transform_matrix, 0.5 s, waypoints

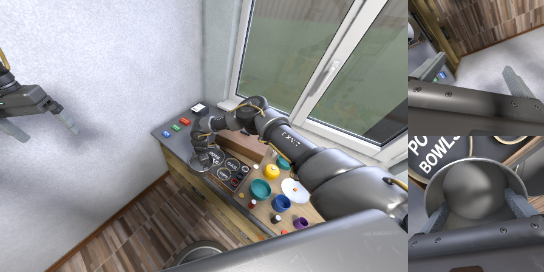R 559 -98 88, 0 0 -100, -99 -16 0, 104. L 470 330 521, 0 0 -100, 0 100 0, 110. Base. Camera 129 -18 778, 68 -15 -72, -22 -98 0
right matrix: 0.158 -0.988 0.001 0.559 -0.988 -0.158 0.000 -0.098 0.000 -0.001 -1.000 0.088; gripper: 0.104
left matrix: -1.000 0.000 -0.001 0.470 0.000 1.000 0.000 0.330 0.001 0.000 -1.000 0.521; gripper: 0.110
base: 0.000 0.000 0.000

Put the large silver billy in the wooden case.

right matrix: 0.158 -0.988 0.001 0.559 -0.988 -0.158 0.000 -0.098 0.000 -0.001 -1.000 0.089; gripper: 0.110
left matrix: -1.000 0.000 -0.001 0.470 0.000 1.000 -0.001 0.330 0.001 -0.001 -1.000 0.521
base: 0.003 0.000 0.003
